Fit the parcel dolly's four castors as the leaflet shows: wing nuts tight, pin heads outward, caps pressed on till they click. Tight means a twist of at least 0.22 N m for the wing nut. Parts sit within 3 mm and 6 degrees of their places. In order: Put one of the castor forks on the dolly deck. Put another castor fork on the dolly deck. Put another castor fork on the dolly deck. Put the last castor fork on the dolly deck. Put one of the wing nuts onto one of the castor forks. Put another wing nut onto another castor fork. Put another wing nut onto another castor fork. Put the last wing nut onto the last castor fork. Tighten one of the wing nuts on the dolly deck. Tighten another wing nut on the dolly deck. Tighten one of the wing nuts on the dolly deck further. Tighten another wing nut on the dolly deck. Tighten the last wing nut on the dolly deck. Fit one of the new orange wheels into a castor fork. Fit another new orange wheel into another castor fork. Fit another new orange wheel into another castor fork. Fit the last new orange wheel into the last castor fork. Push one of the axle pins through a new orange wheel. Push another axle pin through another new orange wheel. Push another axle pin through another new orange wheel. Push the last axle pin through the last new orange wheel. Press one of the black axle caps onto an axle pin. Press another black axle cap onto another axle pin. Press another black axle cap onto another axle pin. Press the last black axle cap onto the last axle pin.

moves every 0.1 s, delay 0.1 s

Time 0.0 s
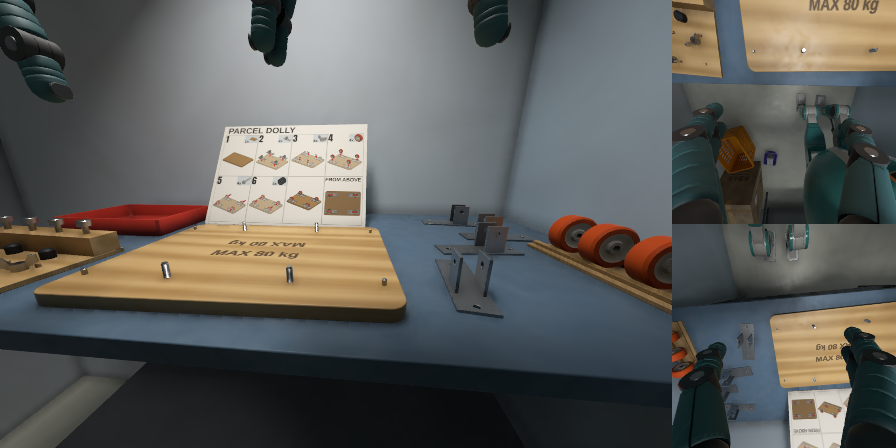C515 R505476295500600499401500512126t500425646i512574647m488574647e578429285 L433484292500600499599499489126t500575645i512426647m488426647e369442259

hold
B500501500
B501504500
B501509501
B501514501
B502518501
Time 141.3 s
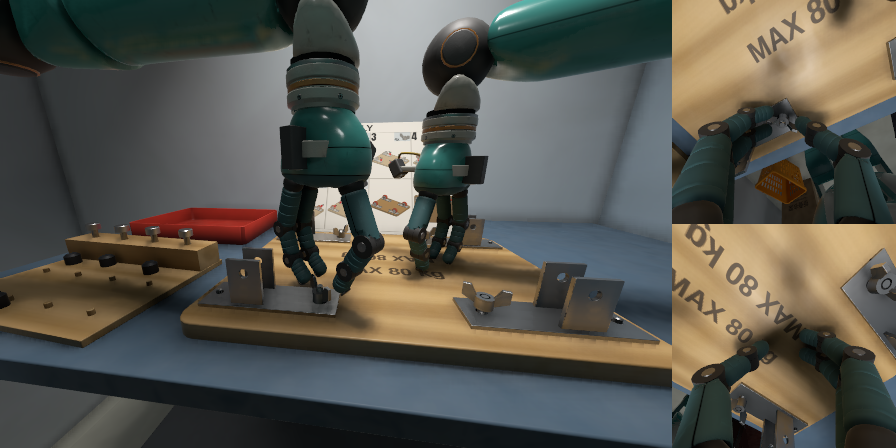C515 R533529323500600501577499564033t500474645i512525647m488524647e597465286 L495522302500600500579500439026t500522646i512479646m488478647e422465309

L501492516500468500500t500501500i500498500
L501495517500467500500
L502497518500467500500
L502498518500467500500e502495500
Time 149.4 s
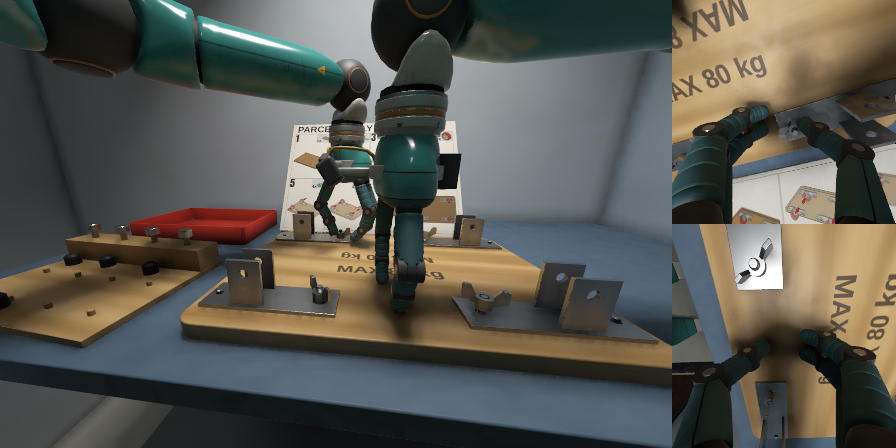C515 R515529303500600500510500600032t500475645i512525647m488525647e588466290 L501526349499600499411500545031t500524645i512475647m488475647e439465311

Ri500498500
hold
Rt500497501m500500501
hold
Ri500498500 Lt500501500
Rt500496502
hold
L500501502500499500500t500497500i500503500m500504500
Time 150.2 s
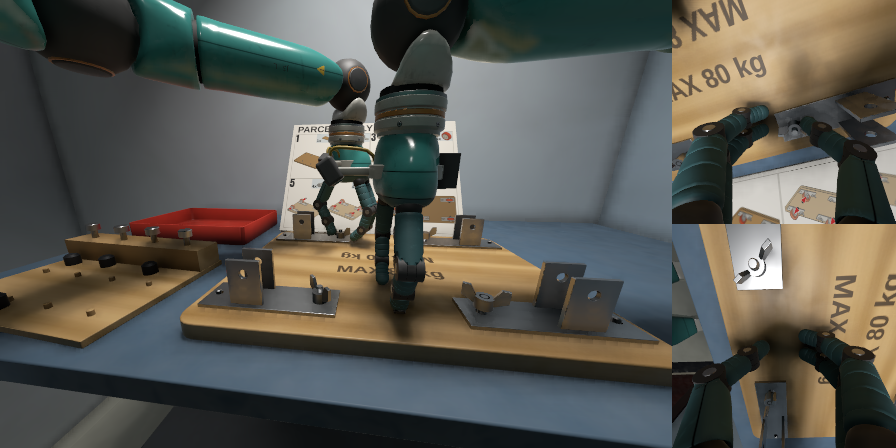C515 R515529303500600500510500600032t500475645i512524647m488524647e588466290 L501526349500600500411500545034t500527646i512475647m488475647e439465311

Rt500496501i500501500 L498501504500486500500t500495500i500505500m500505500
L497500506500473500500t500495500i500505500m500505500
L496500506500470500500t500495500i500505500m500505500
Rt500496501m500501500 L497500504500475500500t500497499i500502499m500502499
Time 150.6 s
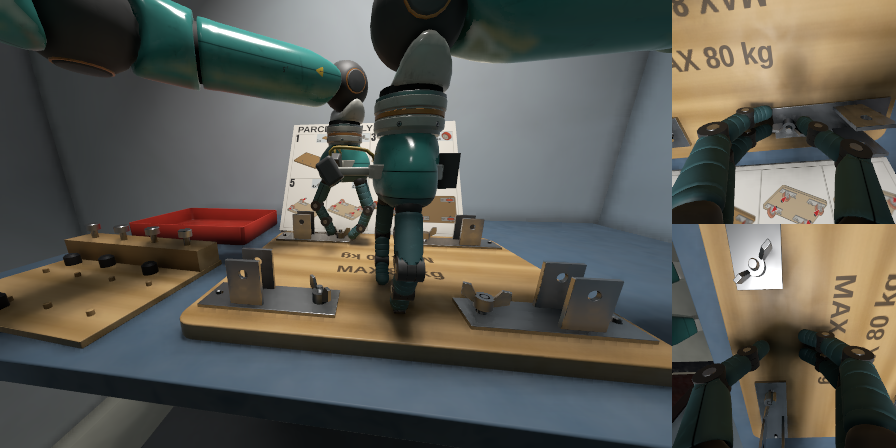C515 R515529303500600500510500600032t500475645i512524647m488524647e588466290 L500526351500600499402500520025t500522646i512480647m488480647e439465311

L498501503500483500500t500488496i500509497m500509497
Ri500501500 L499501502500490500500t500497499i500502499m500502499
Lt500491497i500507498m500507498
Lt500503501i500498501m500498501
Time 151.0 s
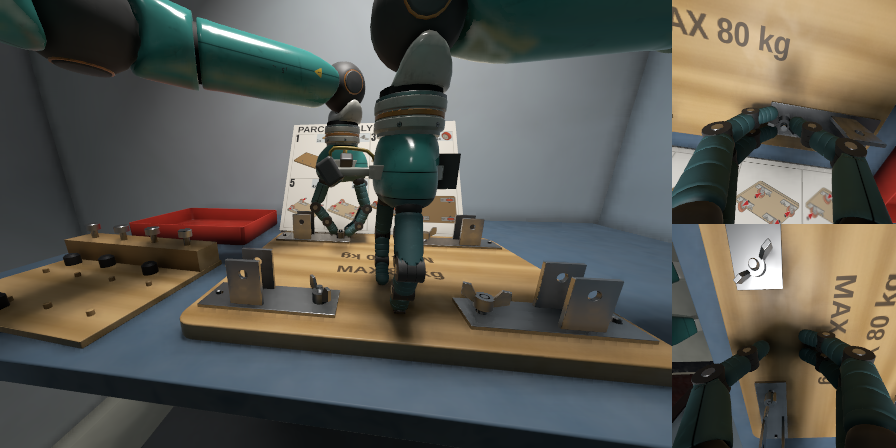C515 R515529303500600500510500600032t500475645i512524646m488525646e588466290 L500526352500600499400500497012t500515644i512485645m488485645e439465311

Rt500495502 L499500501500509500500t500499500i500500501m500501500
Ri500501501 L499500501500519500500i500500501
L498501501500523500500t500504502i500498501m500497501
Rm500501501 L498501501500524500500
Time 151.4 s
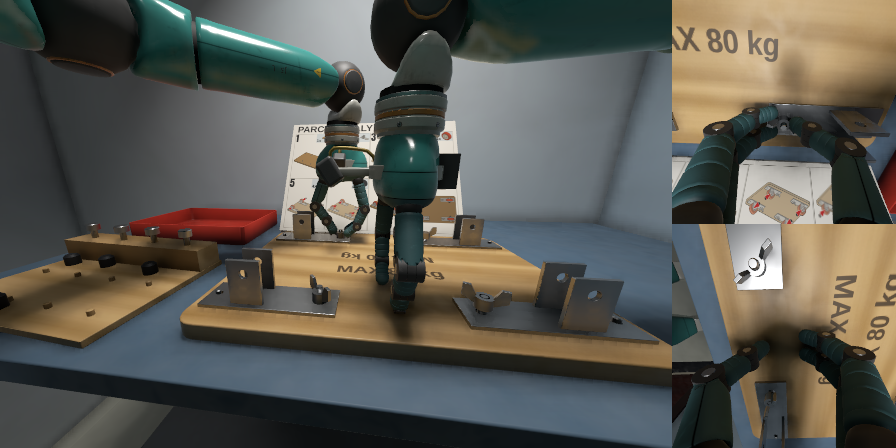C515 R515529303500600500510500600032t500475645i512524646m488525646e588466290 L499526352500600500401500515011t500515644i512486646m488486645e439465311

L499501501500524500500t500505503m500497502
Ri500502501 L499501502500524500500m500497502
L499501502499524500500t500504502
L498501502499524500500m500498501
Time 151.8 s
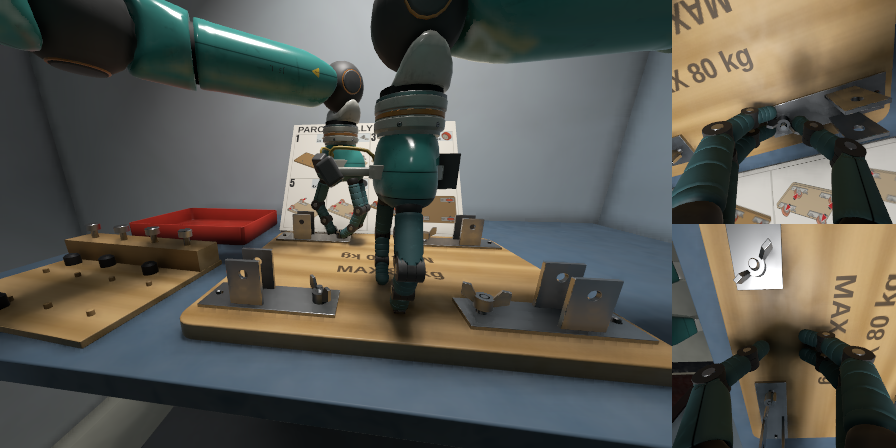C515 R515529303500600500510500600032t500475645i512524646m488525646e588466290 L499526352500600500413500549018t500518646i512484646m488483647e438465311

L499501501500524500500t500502500
Rt500494502 L499501501500524500500m500499500
L499501502500525500500
L499501502499524500500
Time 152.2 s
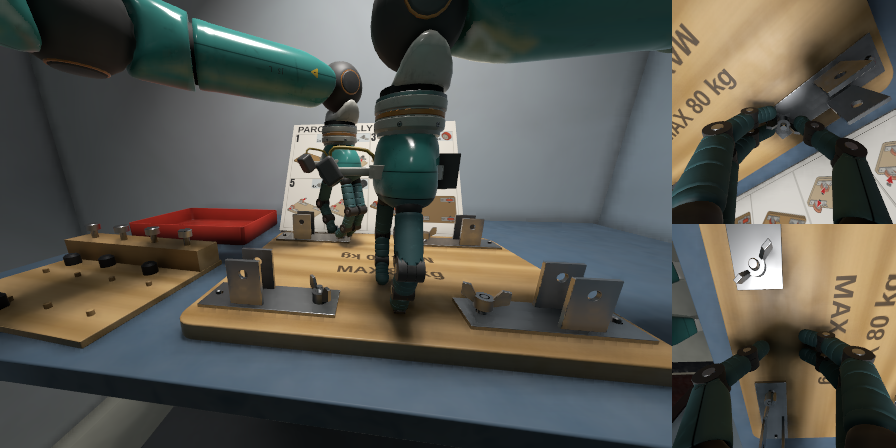C515 R515529303500600500510500600032t500475645i512524646m488524646e588466290 L498526352500600500437500577019t500520646i512484646m488483647e438465311

L499501502499524500500m500499500
Rm500501501 L499501502500524500500t500500499
L499501502500525500500
Ri500503501 L499501502500525500500m500499499
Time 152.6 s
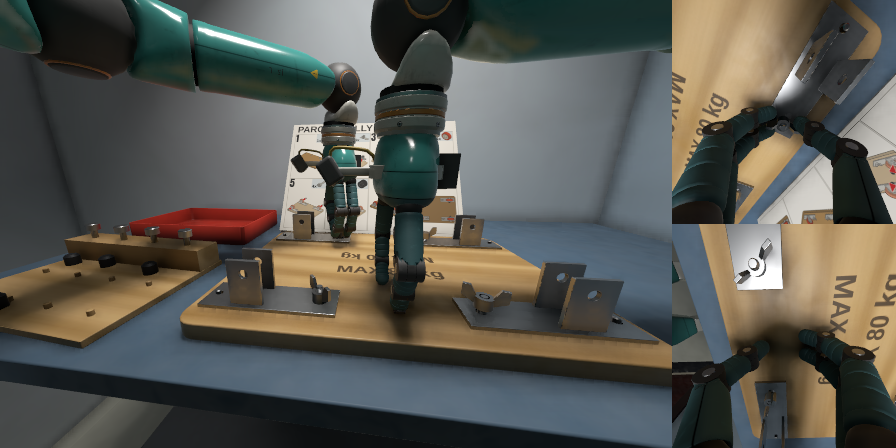C515 R515529303500600500510500600032t500475645i512524647m488524646e588466290 L498526353500600500468500595019t500519646i512484646m488482647e438466311

L499500502500524500500
L499500502500524500500
L499500502500525500500t500499500
L499500502500524501500
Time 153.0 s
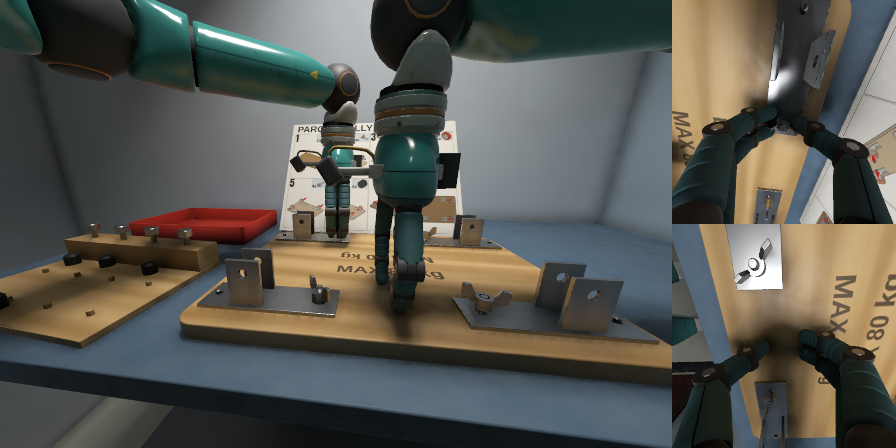C515 R515529303500600500510500600032t500475645i512524647m488524647e588466290 L498526353500600500504500600019t500519645i512484646m488482646e438466311

L499500501500516501500m500500501
Rt500493503 L499500501500507500500
Ri500504501 Lt500499500
Rm500501501 Lm500501500
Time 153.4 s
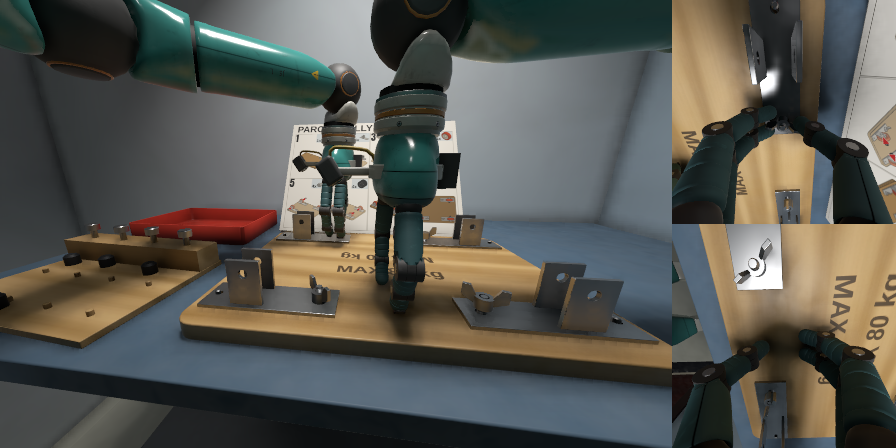C515 R515529303500600500510500600032t500475646i512524647m488524647e588466290 L498526354500600500521500598019t500519645i512484646m488482647e438466311

Rt500493502 Lt500498500
hold
Ri500502500
hold
L499501500500501500500t500501500i500496501m500498500
Ri500501500 L499501500500492500500t500507499i500492500m500493499
R500508499t500493501i500499500 L499501499500483500500t500508499m500491499
R500497500500499500500 L499500500500487500500t500509499i500495500m500491500
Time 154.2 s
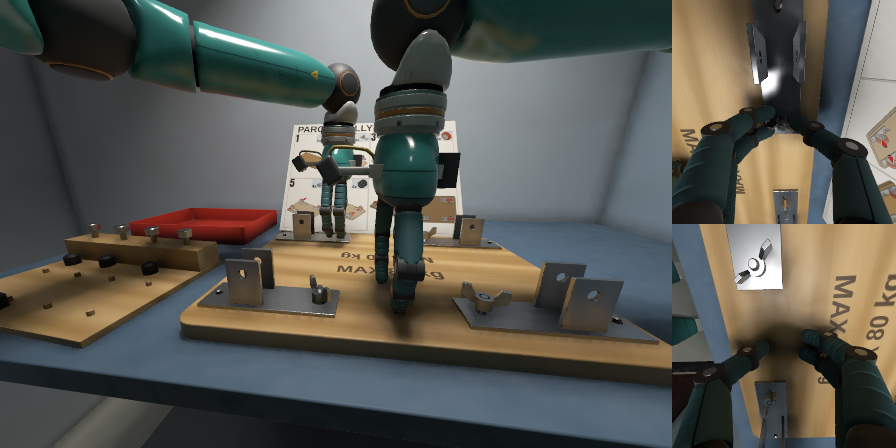C515 R515529303500600500510500600033t500475646i512527647m488524647e588466290 L498526354500600500515500599021t500520646i512481647m488482646e438466311

R501485502500495500500m500502500 L499500500t500504500m500493500
R506478512501486500500t500501500i500499500m500501500 Lt500500501m500499500
R512481522501476500500t500505499i500499500m500500499 L501498499m500502500
R516487528500471500500 L501487499
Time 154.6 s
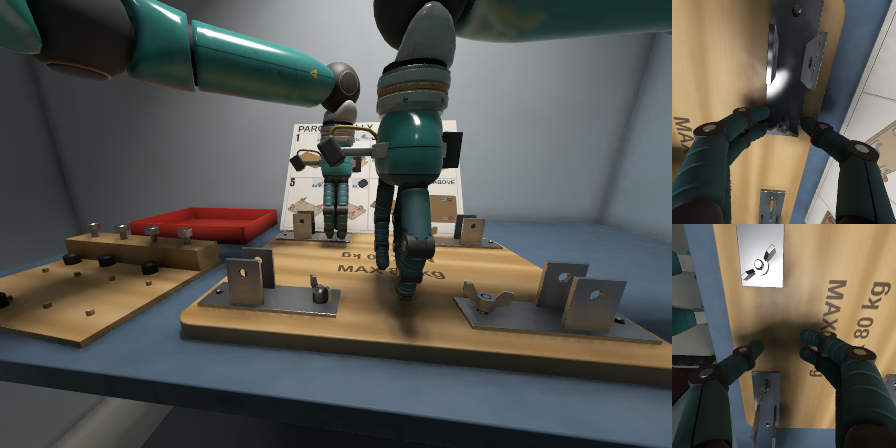C515 R516523305500600500499500600039t500469647i512526647m488525647e589463290 L498526353500600500504500600036t500527645i512476647m488473646e438466311

R517491531500470500500i500499500 L501474497t500499500
R517493531500469499500t500502499 L502473482500502500500
R518495531500469499500 L504483464500503500500
R518496532500469500500t500501500e501496499 L506498454500503500500
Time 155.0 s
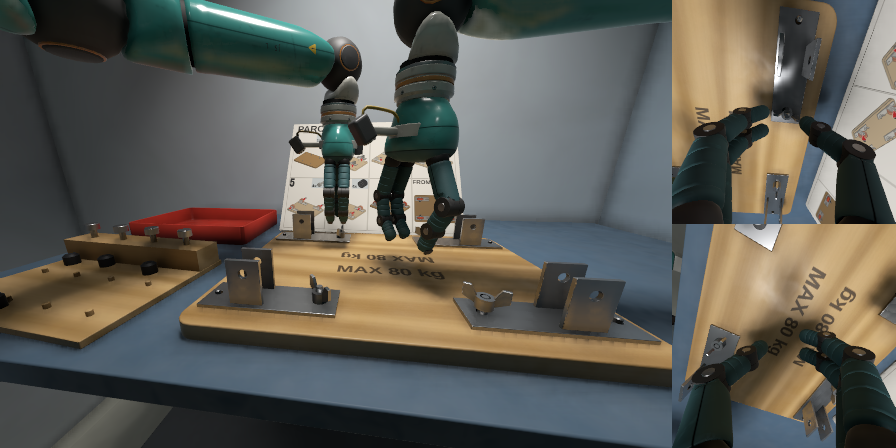C515 R523519318500600500456500590034t500474646i512525647m488525646e591462289 L498517350500600500505500600033t500526646i512476647m488475646e436461310

R518496532501470500500 L506511453499503500500
R517496531501470500500 L505517461499502500500
R517498531500469500500 L504518469499502500500
R517498531500469499500 L503518483
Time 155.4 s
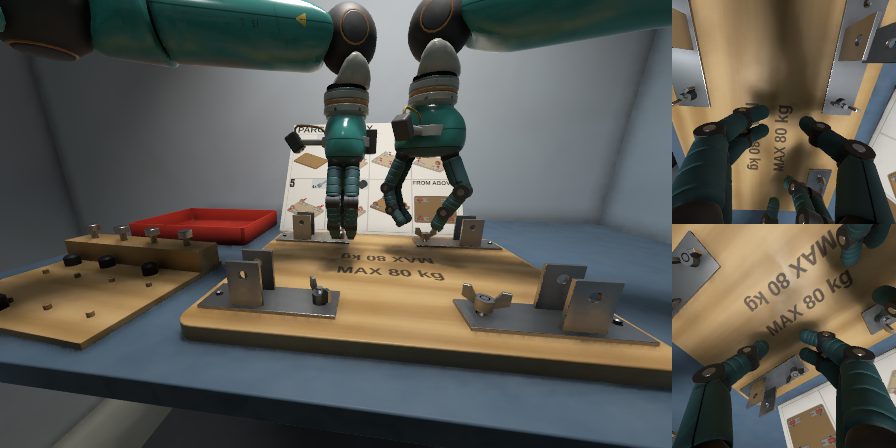C515 R531517332500600500421500561033t500475646i512525647m488525646e591461289 L501520331500600501509499600033t500526646i512476647m488475646e430462310

R517498531501470499500 L501522494
R515498528501473500500 L500521499
R512498522501478500500 L500515500
R507499513501487500500 L500509500
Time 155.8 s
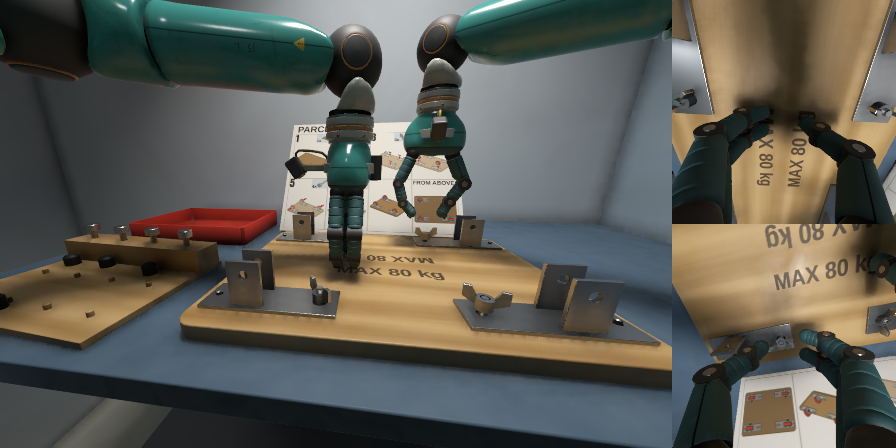C515 R538516345500600500402500522033t500475646i512525647m488525646e588462290 L501528326500600500510500599033t500526646i512476646m488475646e430467310

Lm500500501
hold
hold
hold
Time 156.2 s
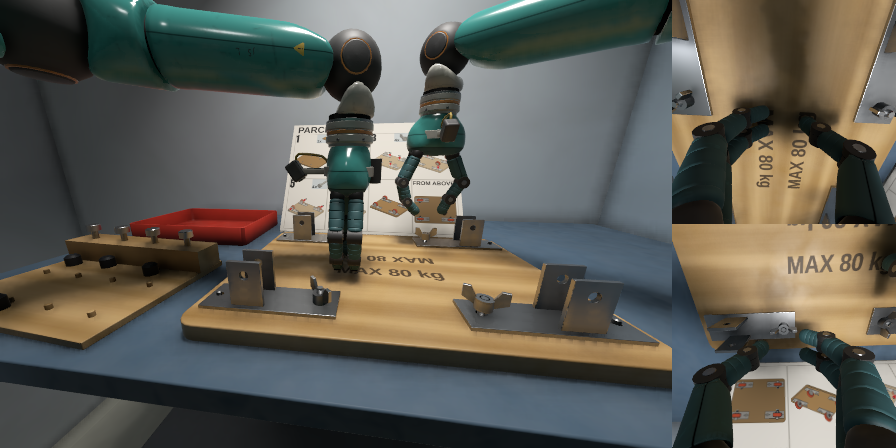C515 R540516349500600500401500510033t500475646i512525647m488525646e587462291 L502529326500600500510500599033t500526645i512476646m488476646e430467310

Li500499501
R500500501
R500500502
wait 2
Lm500499501
Lm500499502
R500501501 Li500499502
R494506505
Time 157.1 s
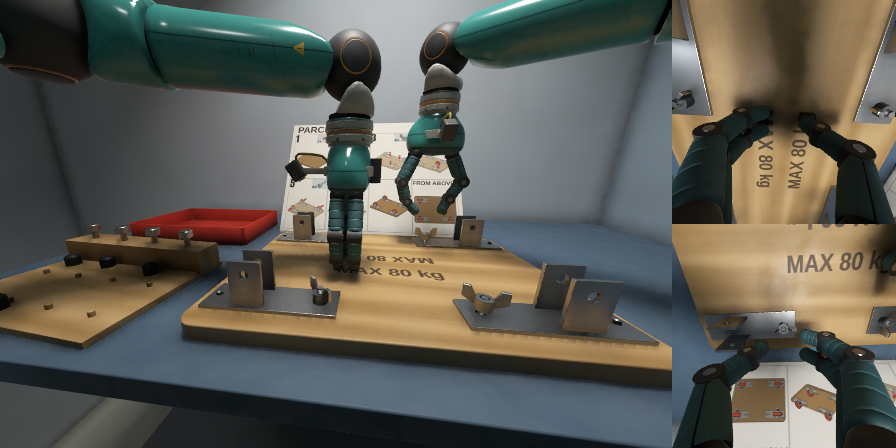C515 R540516349500600500401500511033t500475646i512525647m488525646e586462291 L502529326500600500510500599033t500526645i512476646m488476646e430467310

R487512510
R484516511 Lt500499500i500498501
R486518511
R491518507 Li500497501
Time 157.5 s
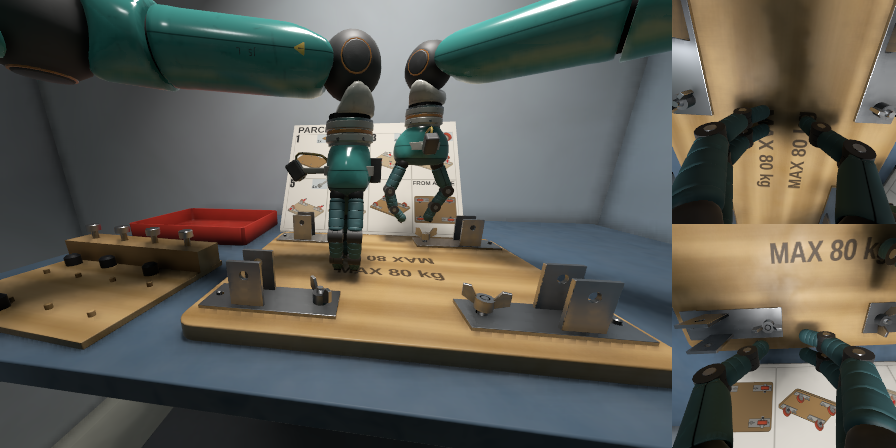C515 R534521352500600500401500511033t500475646i512525647m488525646e581464293 L502528326500600499510501599033t500526646i512476647m488476647e430467310

R498515502
R506510499e506501499
R512504496 Lm500498501
R512500491 Lt500499500
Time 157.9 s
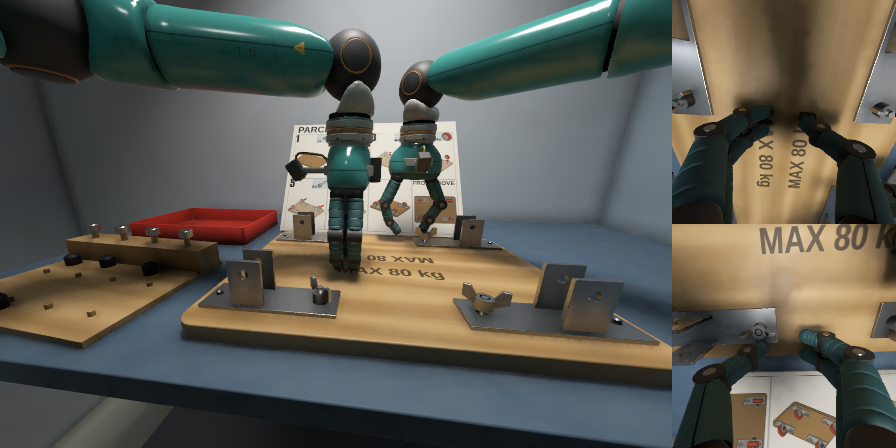C515 R535526353500600500401500511033t500475646i512525647m488525646e579467294 L502528326500600499511501599033t500526646i512476647m488476647e430467310

R508501487 Li500497501
R502501486
R496501485
R490501487499500500500
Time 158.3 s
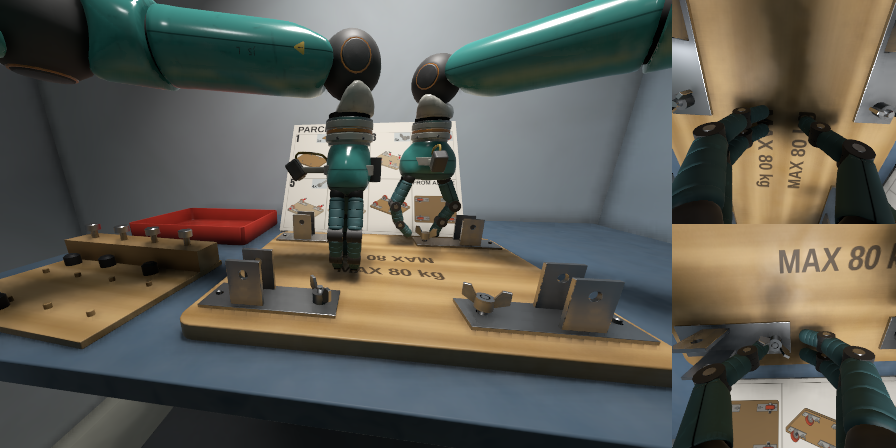C515 R537526347500600501401500511033t500474646i512525647m488525646e586466291 L502528326500600499510501599033t500525646i512476647m488475647e430467310

R486501491
R484501497t500502499 Li500497501
R483500503
R485500508t500504499
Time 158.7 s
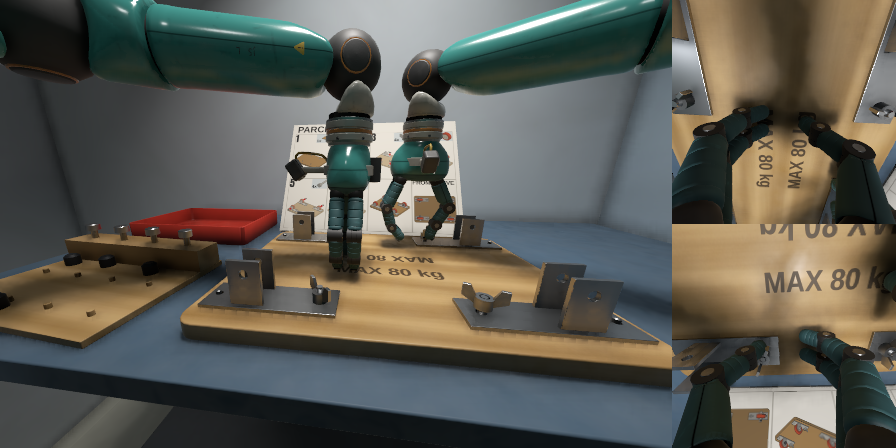C515 R532526345500600500401500511036t500471646i512525647m488525646e585467292 L501528326500600500510500599033t500525646i512476647m488475646e430467310

R488500513t500505499
R495500516t500505499 Lm500498502
R501500517t500505499
R507500516
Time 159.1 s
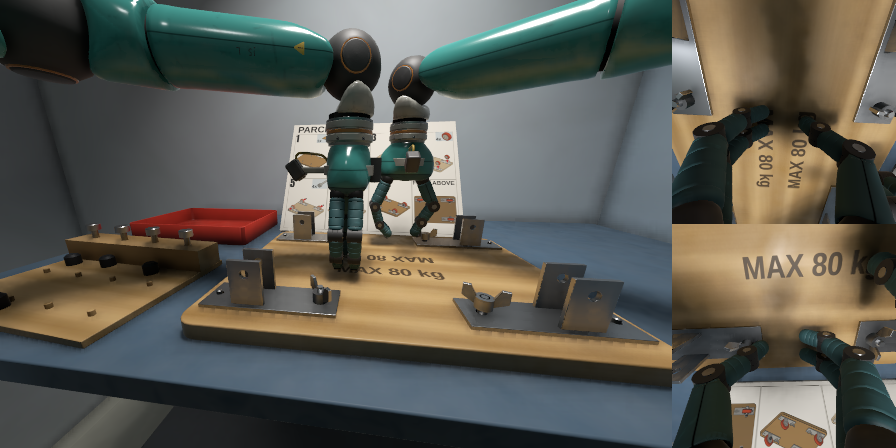C515 R528526349500600500401500511032t500475645i512525647m488525646e579467294 L502528326500600500510500599033t500525646i512476646m488476646e430467310

R512501512
R515501506t500499500
R517501501t500497500
R515502495t500496501
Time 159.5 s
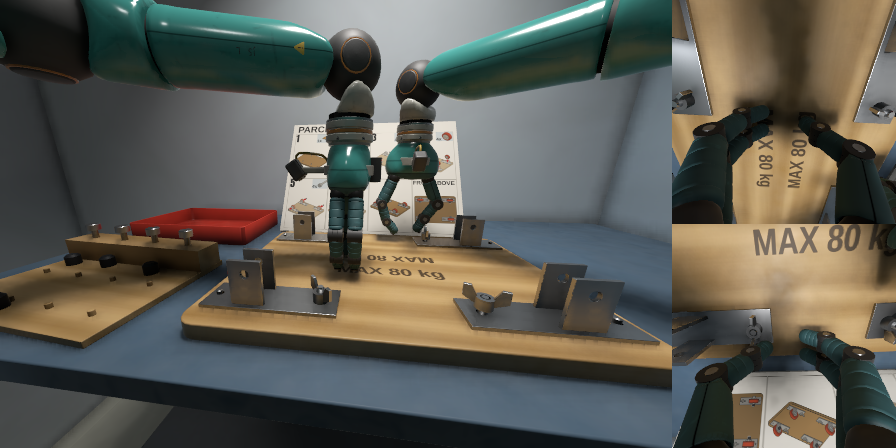C515 R533526353500600500401500511028t500479644i512525647m488525646e578467294 L502528326500600500511500599033t500525646i512476646m488476647e430467310

R512502489t500494502e519496494
R507502485t500493502 Le501500500
R502502484t500492502
R495503484
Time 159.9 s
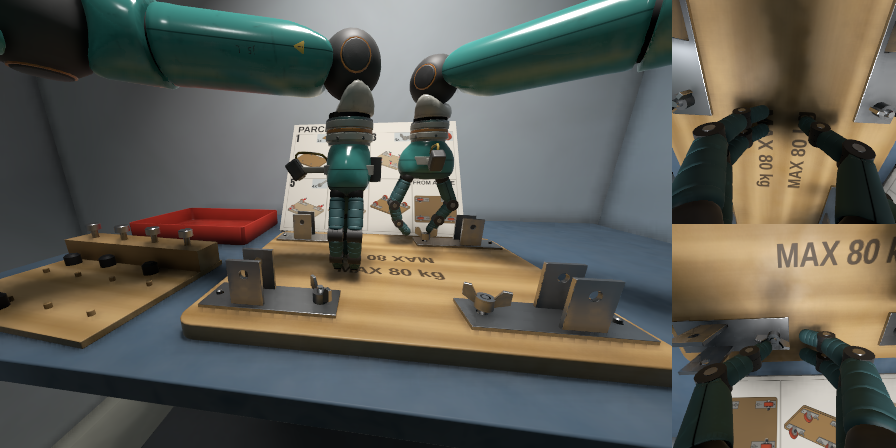C515 R537526349500600501401500510031t500476645i512525647m488525646e585466292 L502528326500600500511500599033t500525646i512476647m488475647e430466310

R489503487t500496501 Lt500500499
R485501493t500499500
R483501498t500502500
R484501504t500504499 Lt500501500i500496501
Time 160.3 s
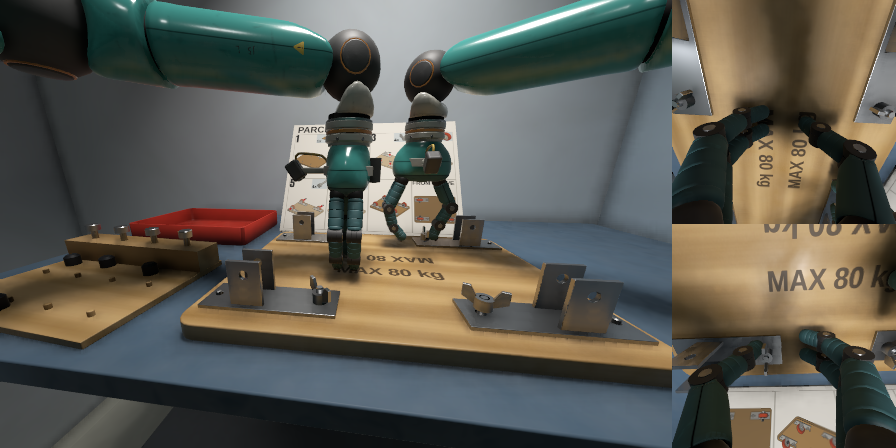C515 R533527344500600501401500510039t500468646i512525647m488525646e586466291 L501528326500600499511501599032t500525645i512476646m488476647e430466310

R487500510t500506499
R492500514t500507499 Lt500500501m500497502
R497500518t500507499
R503500518t500506499
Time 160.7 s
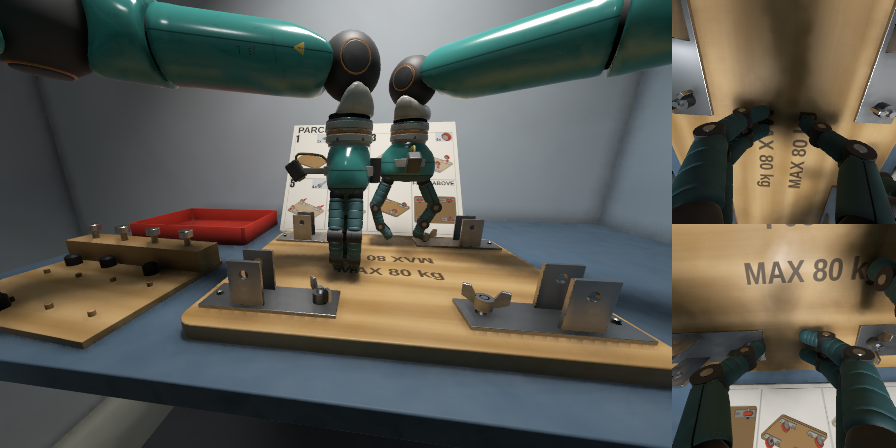C515 R528527348500600500401500511035t500472646i512525647m488525646e580467293 L502528326500600499511501599032t500526645i512476646m488476646e430466310

R509501515t500504499
R514501509 Lm500496501
R516501504
R516502498t500498501 Lt500501500
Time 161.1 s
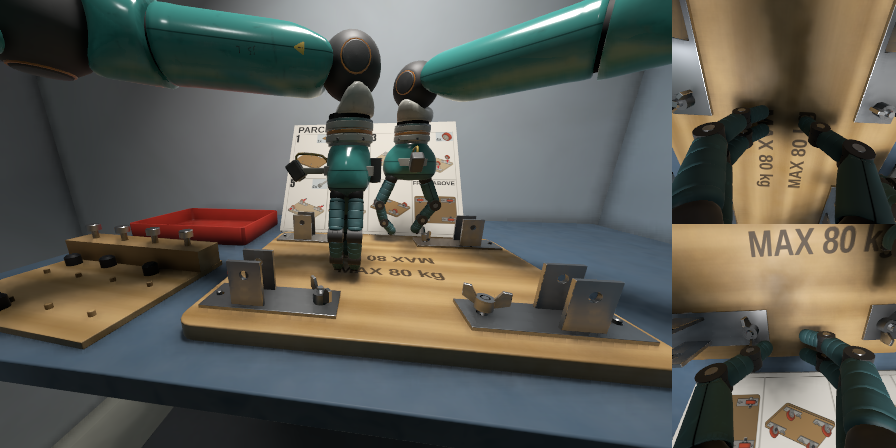C515 R532526353500600500401500511028t500479644i512525647m488525646e577467294 L502528326500600499511500599032t500525645i512475646m488476646e430466310

R515502494t500496501 L500509500i500496502
R510502494t500494502 Lm500497502
Rt500492502
Rt500492502 Li500497502
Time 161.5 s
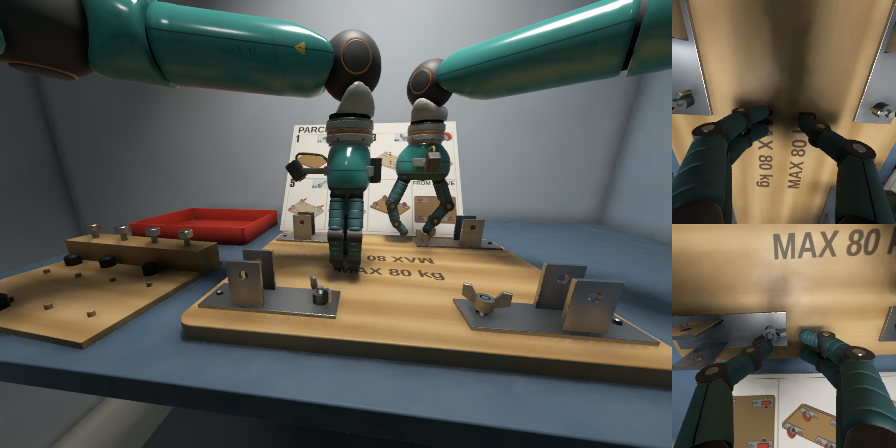C515 R537527351500600501401500510029t500479645i512525647m488525646e582467292 L502528326500600499511501599032t500525645i512475646m488475646e430466310

hold
Rt500495501
R501501499
R502501494 Lt500502501
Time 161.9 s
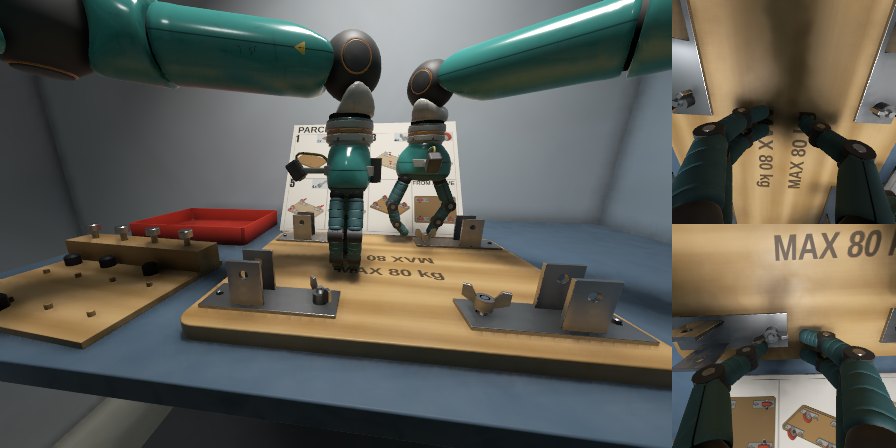C515 R537527351500600500401500510034t500473646i512525647m488525646e583467292 L502528326500600499511501599032t500525645i512475647m488476646e430466310

R502501488t500499500
R498501486 Lm500496502
R493501486
R488500490t500501499
